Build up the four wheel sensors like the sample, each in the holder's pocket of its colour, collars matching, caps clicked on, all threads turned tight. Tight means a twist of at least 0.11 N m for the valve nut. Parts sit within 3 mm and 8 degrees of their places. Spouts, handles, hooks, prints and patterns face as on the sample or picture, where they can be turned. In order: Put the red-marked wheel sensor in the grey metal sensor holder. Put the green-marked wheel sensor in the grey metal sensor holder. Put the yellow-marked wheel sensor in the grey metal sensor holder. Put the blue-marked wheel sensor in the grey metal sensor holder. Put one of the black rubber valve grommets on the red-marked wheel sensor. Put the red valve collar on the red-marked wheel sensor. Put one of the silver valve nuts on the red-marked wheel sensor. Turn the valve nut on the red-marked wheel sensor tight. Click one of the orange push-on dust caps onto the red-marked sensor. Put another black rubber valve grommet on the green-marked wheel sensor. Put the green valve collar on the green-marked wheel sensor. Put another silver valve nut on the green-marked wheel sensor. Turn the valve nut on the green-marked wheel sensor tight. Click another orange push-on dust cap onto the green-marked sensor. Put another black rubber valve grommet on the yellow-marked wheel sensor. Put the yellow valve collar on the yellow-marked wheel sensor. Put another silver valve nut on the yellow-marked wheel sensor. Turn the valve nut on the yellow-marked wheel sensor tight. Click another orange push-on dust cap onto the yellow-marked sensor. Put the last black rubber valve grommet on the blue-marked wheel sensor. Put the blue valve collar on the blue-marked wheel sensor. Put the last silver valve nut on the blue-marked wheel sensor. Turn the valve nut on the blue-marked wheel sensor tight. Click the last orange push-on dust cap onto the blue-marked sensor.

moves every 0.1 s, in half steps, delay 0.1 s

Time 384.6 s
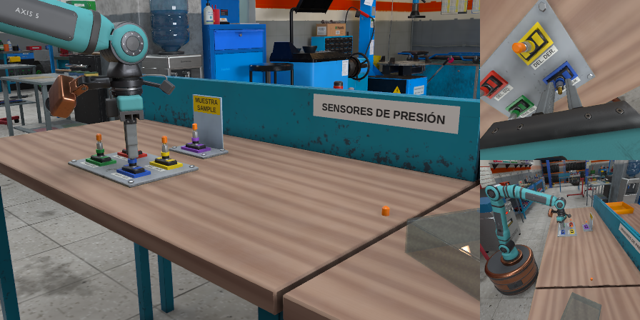C515 R443562505500600500532500405022

hold
R500498498
hold
R500498498500508500500
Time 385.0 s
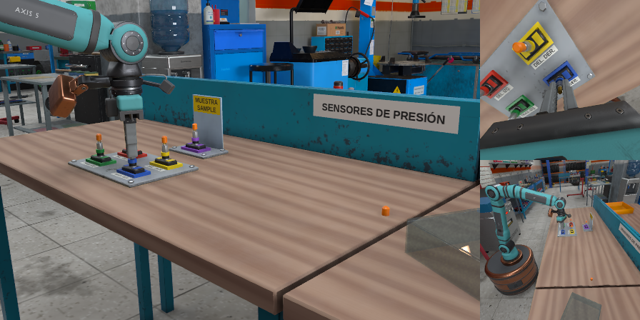C515 R443562505500600500532500405012

R500498498500546500500
R498498498500590500500
R498498498500620500500
R498498498502630500500
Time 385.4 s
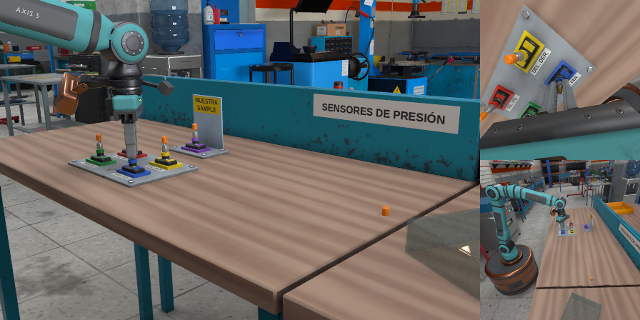C515 R443562505500600499499499400012

R500498498502632500500
R500498498502634500500
R500498498502634500500
R498498498500634500500
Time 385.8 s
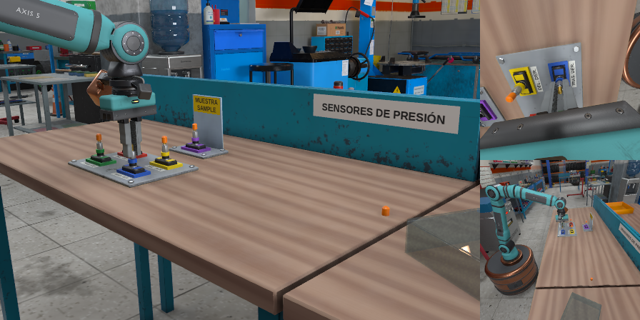C515 R443562505499600500426499432012

R498498498500634498500
R498498498500632498500
R498498498500632498500
R500498498502632500500
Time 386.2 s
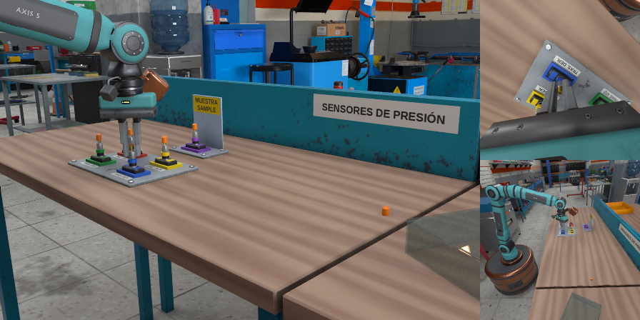C515 R443562505500600500400500508012

R500498498500634500500
R500498498500634500500
R498500498500634498500
R498498498500632498500
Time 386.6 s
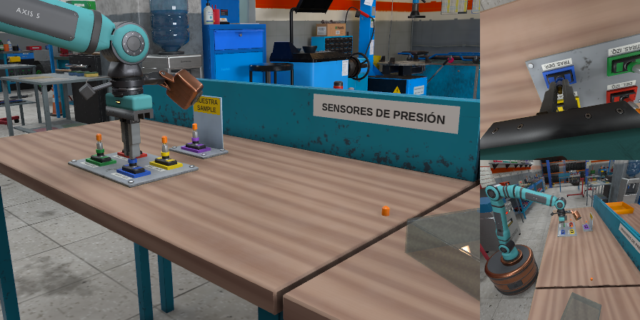C515 R443562505499600500438499578012

R498498498500632498500
R500500500500634500500
R500500500498634500500
R500500500498634500500
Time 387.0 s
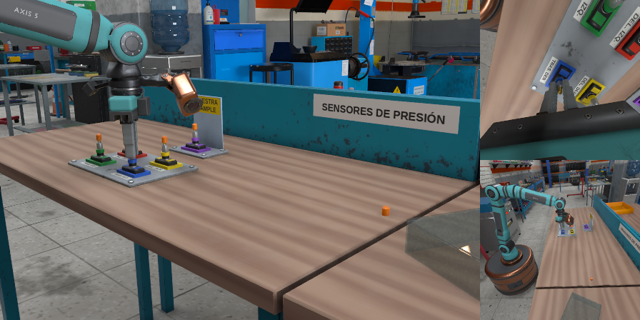C515 R443562505500600501505499600012

R500500498500632500500
R500500498500632500500
R500500498500634500500
R500500498500634502500
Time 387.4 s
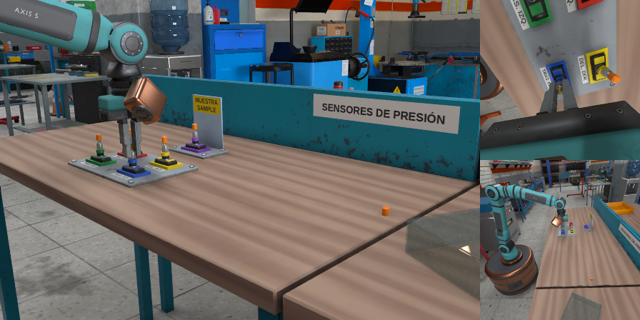C515 R443562505500600500576500564012

R498500498500634500500
R498500498500632500500
R498500498500632500500
R500500498500626502500
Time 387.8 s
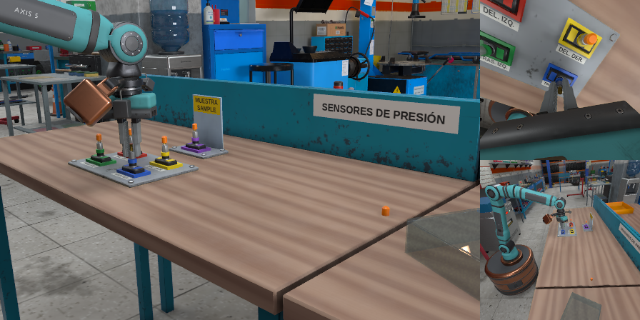C515 R443562505501600500597499478012

R500500498500588502500
R500500498500544502500
hold
hold
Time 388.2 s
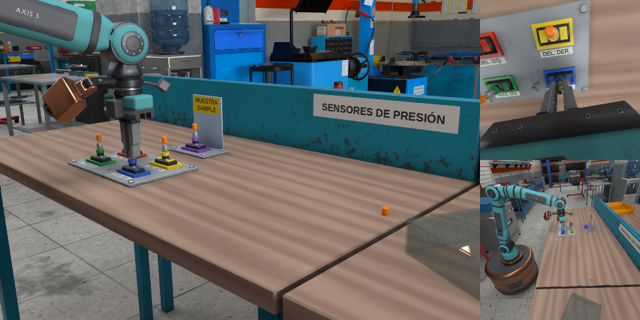C515 R443562505500600500575500434012

hold
R500500498500500500510
R500500498500500500509
hold
R498496498
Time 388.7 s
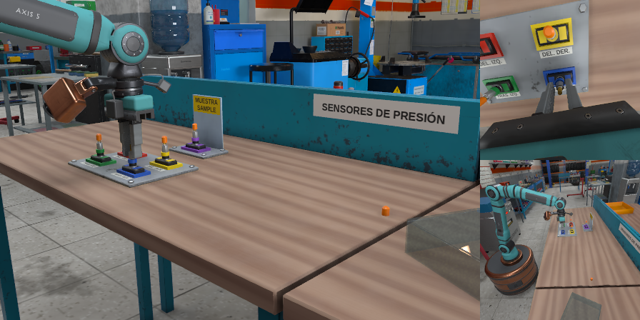C515 R443563505500600500575500434021

R498496498500492500500
R498496498500454500500
R500498498500412500500
R500496498502382500500
